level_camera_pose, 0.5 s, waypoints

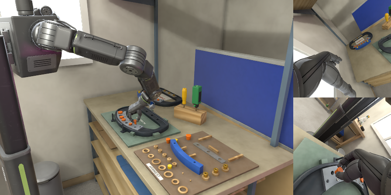R -74 524 1120, -1 97 23, -100 0 -3, 11, tips 13 27 104, 20 50 105, 5 51 106, -8 36 47, -18 34 43. L -523 120 1529, 1 100 0, -74 1 -67, 81, tips 13 10 103, 18 -89 104, 3 -90 105, -11 -90 102, -24 -88 86. Base. Camera 609, -1 33 94, 100 2 0
R482631530499597523400500497011t500500500i500500500m500500500r500500500l500500500 L369530632501600500426501433081t500500500i500500500m500500500r500500500l500500500 B500500500

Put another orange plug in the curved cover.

R481634531498596528400500493000t501511497i499495498m500494498l501499500
